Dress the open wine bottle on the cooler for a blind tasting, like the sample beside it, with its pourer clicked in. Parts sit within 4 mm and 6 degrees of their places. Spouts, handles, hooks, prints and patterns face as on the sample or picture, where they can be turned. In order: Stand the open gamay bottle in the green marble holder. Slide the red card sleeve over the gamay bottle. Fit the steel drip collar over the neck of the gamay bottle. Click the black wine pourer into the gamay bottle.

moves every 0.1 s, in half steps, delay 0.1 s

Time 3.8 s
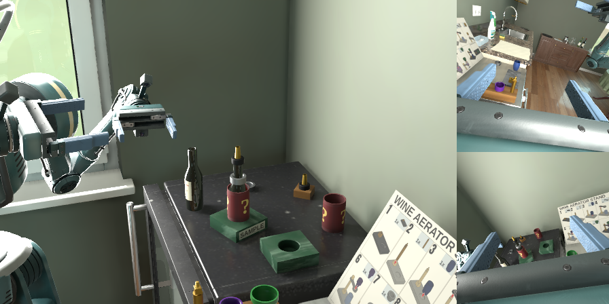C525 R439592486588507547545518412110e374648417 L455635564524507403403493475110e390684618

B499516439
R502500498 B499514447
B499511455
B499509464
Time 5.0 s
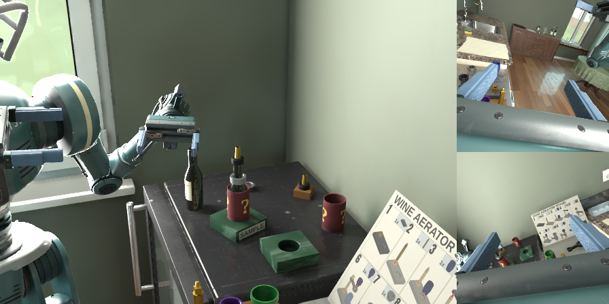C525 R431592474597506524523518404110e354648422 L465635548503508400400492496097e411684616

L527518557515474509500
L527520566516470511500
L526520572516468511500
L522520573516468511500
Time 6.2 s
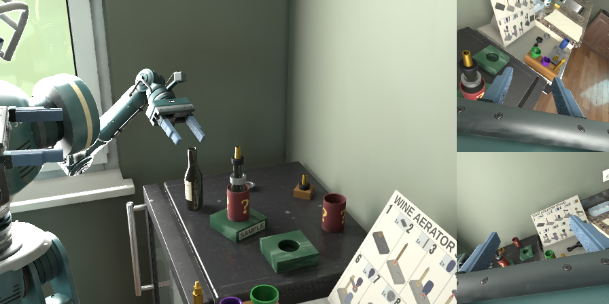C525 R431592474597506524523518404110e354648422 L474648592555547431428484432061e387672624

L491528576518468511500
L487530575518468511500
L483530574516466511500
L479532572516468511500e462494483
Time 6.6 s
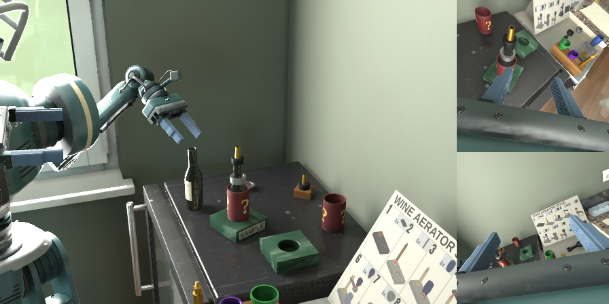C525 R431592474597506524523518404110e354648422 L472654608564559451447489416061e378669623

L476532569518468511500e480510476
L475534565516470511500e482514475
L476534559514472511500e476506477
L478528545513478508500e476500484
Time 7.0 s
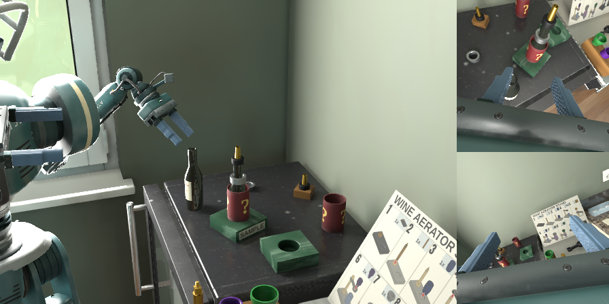C525 R431592474597506524523518404110e354648422 L467661622568568474468496405061e373670618

L485518530509484506500e484498489
L492508513
L497502504
hold
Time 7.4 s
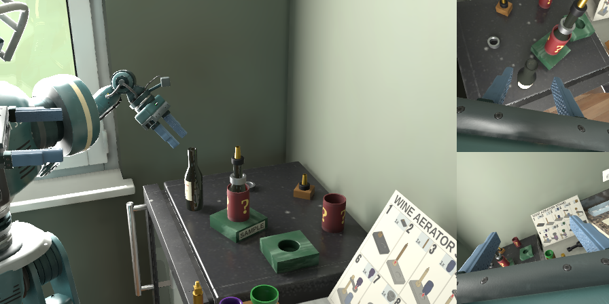C525 R431592474597506524523518404110e354648422 L464664628568572484477500403061e371670616

hold
L510514500500500500490
L518530499500500500479
L527540497
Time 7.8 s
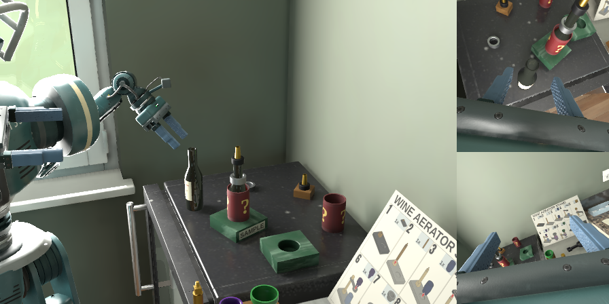C525 R431592474597506524523518404110e354648422 L466667628568572484477500403051e372672616

L527542497502500500500
L527538495
L527532495
L525526494
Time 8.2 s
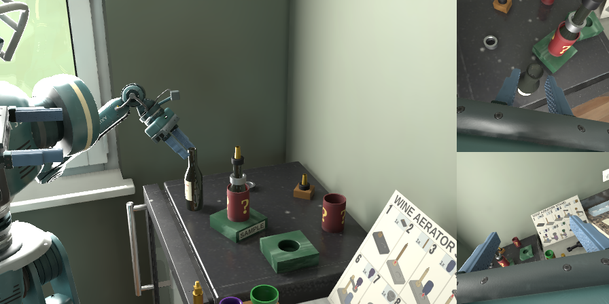C525 R431592474597506524523518404110e354648422 L472675627568572484477500403040e374675614

L521522496
L511512498
L504504499
hold
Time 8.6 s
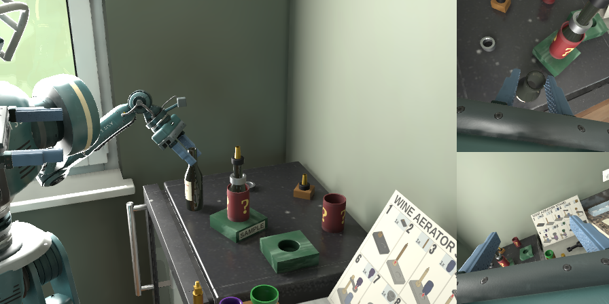C525 R431592474597506524523518404110e354648422 L475678626568572484477501403040e376676613

L500500500500500500473
hold
hold
hold
hold
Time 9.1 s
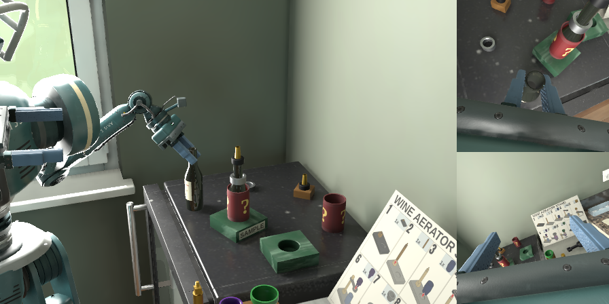C525 R431592474597506524523518404110e354648422 L475678626568572484477501403025e376676613

hold
hold
hold
L506484501
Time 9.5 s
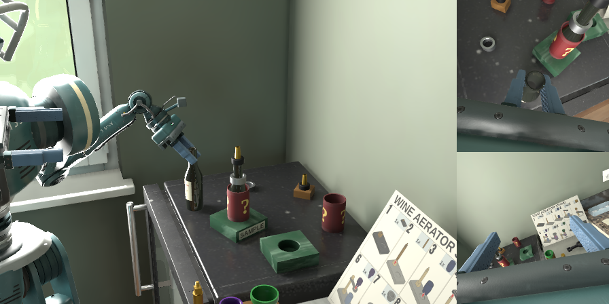C525 R431592474597506524523518404110e354648422 L475678626568572484477501403025e376676613

L513468504
L539458511
L564456515
L589462515e590482556
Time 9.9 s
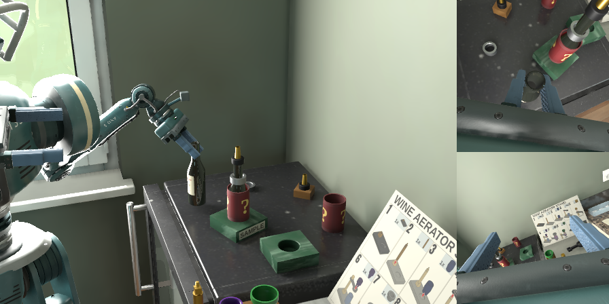C525 R431592474597506524523518404110e354648422 L480672628567572484477500403025e384673622

L599470513
L605476506
L606478498
L604478488
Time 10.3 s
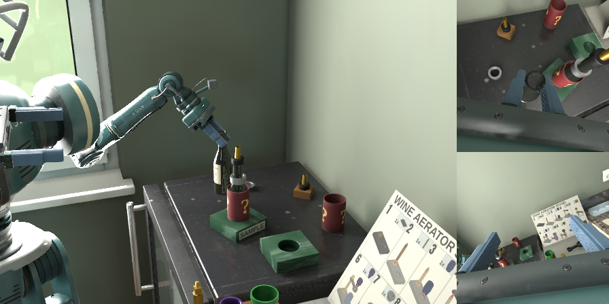C525 R431592474597506524523518404110e354648422 L501666630567572484477500403025e405668632

L601478477
L600478465
L593478453
L582480437
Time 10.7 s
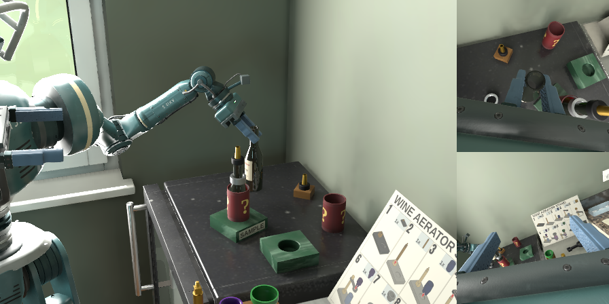C525 R431592474597507524523518404110e354648422 L522662624567572484477500403025e423662635

L572482423500500500500
L558486413
L545488404
L530494398
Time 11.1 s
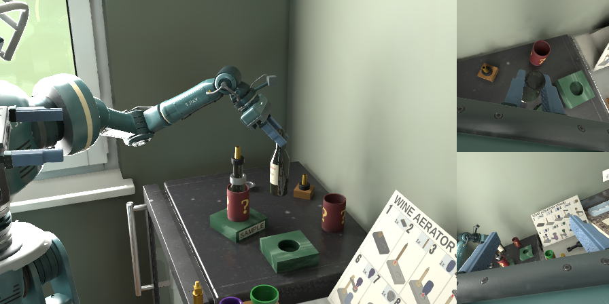C525 R431592474597507524523518404110e354648422 L536659608567573484477500403025e437655634

L519498394500500500500
L504506393
L496510394
L490514397
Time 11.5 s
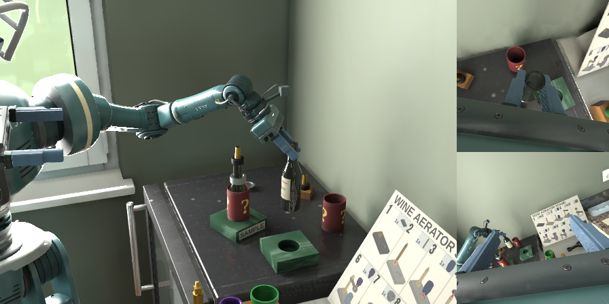C525 R431592474597507524523518404110e354648422 L540660586567573485477500403025e446650632

L484516404
L483514424
L485512445500500500500
L490506466e514480498
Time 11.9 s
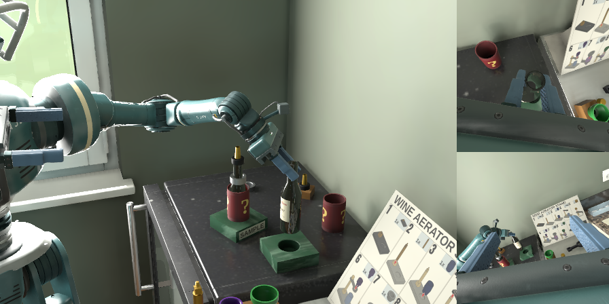C525 R431592474597507524523518404110e354648422 L537663568567573484477500403025e452645630

L493504481
hold
hold
L498498500
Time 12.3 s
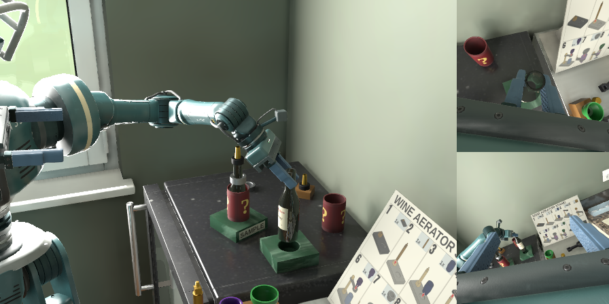C525 R431592474597507524523518404110e354648422 L536664564567573484477500403025e454643630

hold
L500500500
L502508498
L505518495
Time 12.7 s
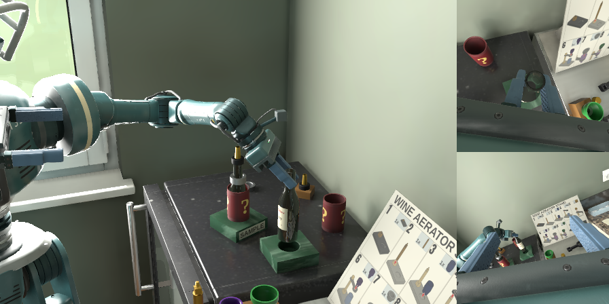C525 R431592474597506524523518404110e354648422 L536664564567573484477500403025e454643630

L503524494
L502524498
L500524500
L498522500
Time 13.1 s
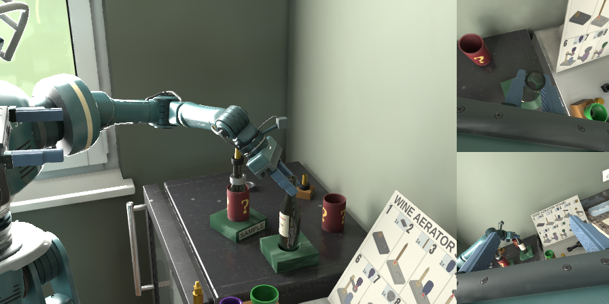C525 R431592474597506524523518404110e354648422 L537669563567573484477500403025e453644630

L498520500
L500518500
L500518502
L498514500
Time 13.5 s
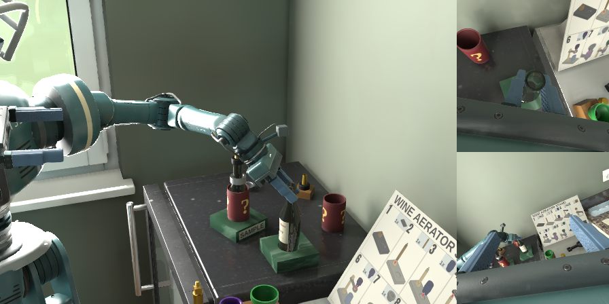C525 R431592474597506524523518404110e354648422 L537674563567573484477500403025e453645630

L498508500
hold
hold
L500500500500500500500
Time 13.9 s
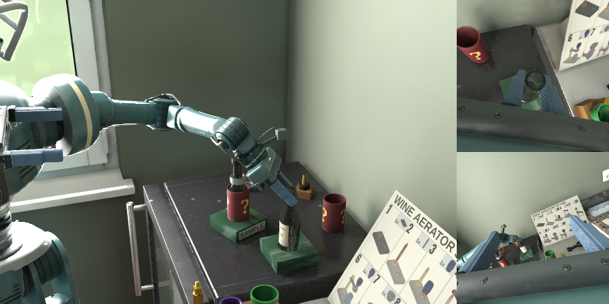C525 R431592474597506524523518404110e354648422 L536675563567572484477501403025e452645630

hold
hold
hold
L500498500
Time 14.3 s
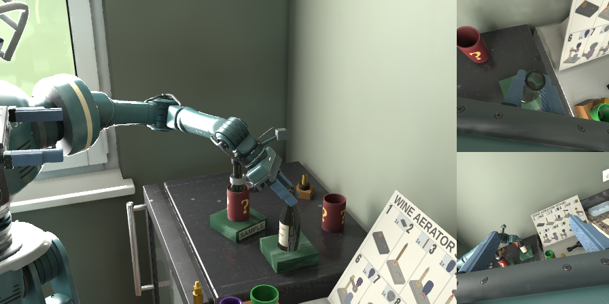C525 R431592474597506524523518404110e354648422 L536675563567572484477501403025e452645630

hold
hold
hold
L500498500500500500518
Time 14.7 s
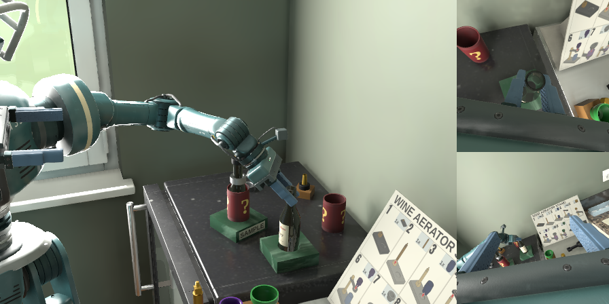C525 R431592474597506524523518404110e354648422 L536675563567572484477500403025e452645630

L500500500
hold
hold
hold
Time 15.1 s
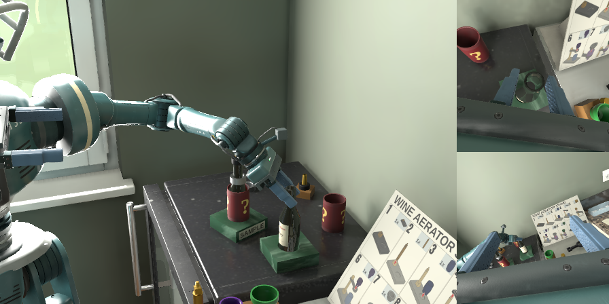C525 R431592474597506524523518404110e354648422 L536675563567572484477500403043e452645630

L491494503
L481484505500500502540
L470472507500500502540
L466462508500500500536
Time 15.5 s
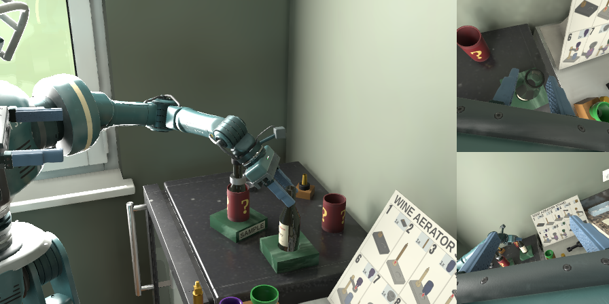C525 R431592474597506524523518404110e354648422 L534673564567573484477500403053e450647631

L474454520
L488446534500502500500
L515450551500504500500
L544462564500504500500
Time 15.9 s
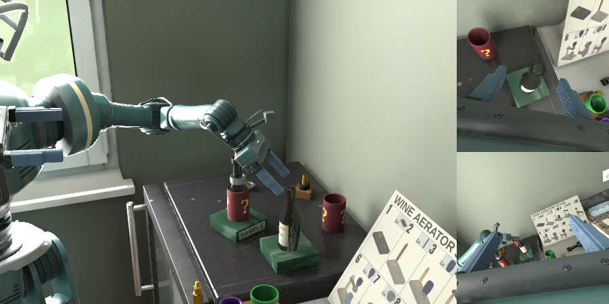C525 R431592474597506524523518404110e354648422 L530663569567572483476500403085e447650632

L565482572500504500500
L572502574500504500500e506492501
L569524571500504498500e502494502
L561546568
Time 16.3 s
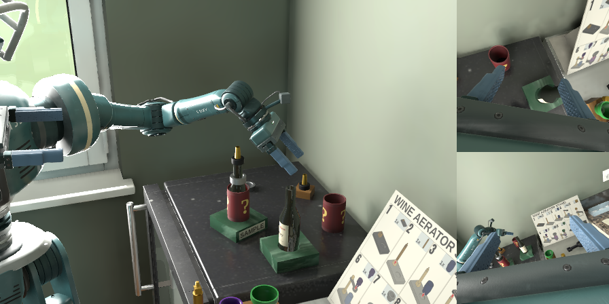C525 R431592474597506524523518404110e354648422 L543660584566573481473500404085e447649632

L552566560500502498500
L544580552500504500500
L535584543500504500500
L526584535500504498500
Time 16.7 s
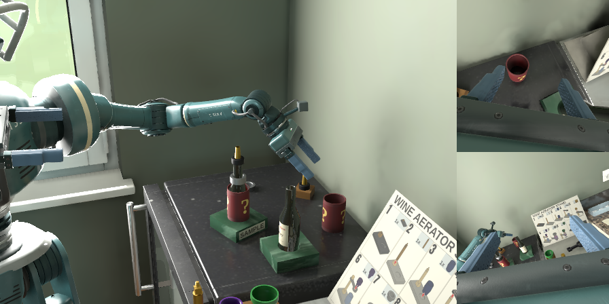C525 R431592474597506524523518404110e354648422 L553674596566572480470500405085e447651631

L518572525
L511554516
L507530507
L502512502500500500500
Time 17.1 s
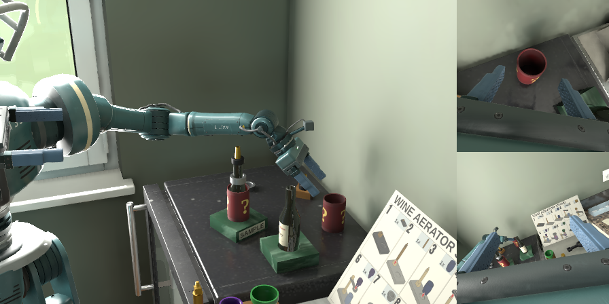C525 R431592474597506524523518404110e354648422 L557688601566572479469501405085e447653630

hold
hold
L502502498500500500497
L511512496
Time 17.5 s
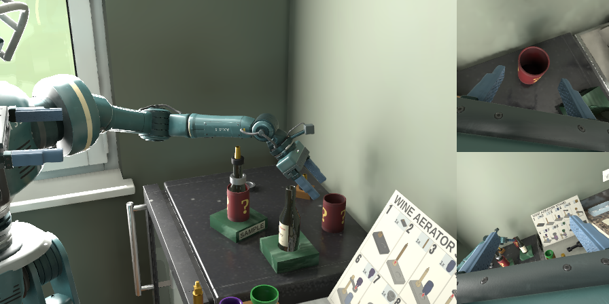C525 R431592474597506524523518404110e354648422 L557688601566572479469501405083e447653630

L524522492
L532532489498500498497
L537534488
L532534489498500498497
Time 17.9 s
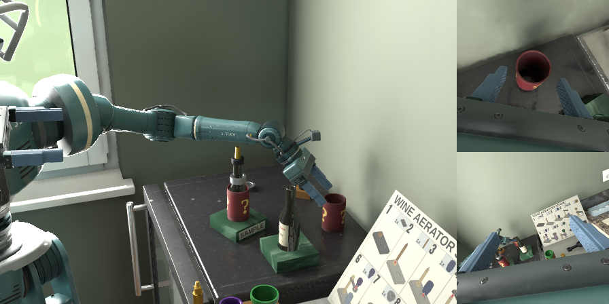C525 R431592474597506524523518404110e354648422 L563694599567571478469500405079e453653626

L528528491
L524528492
L521520494
L513512496
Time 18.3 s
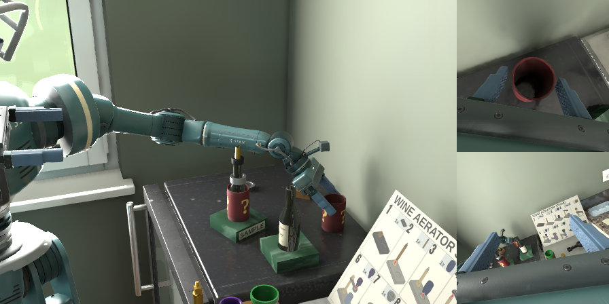C525 R431592474597506524523518404110e354648422 L569700597567571478469500405076e458653622

hold
L500500500500500500497
hold
hold
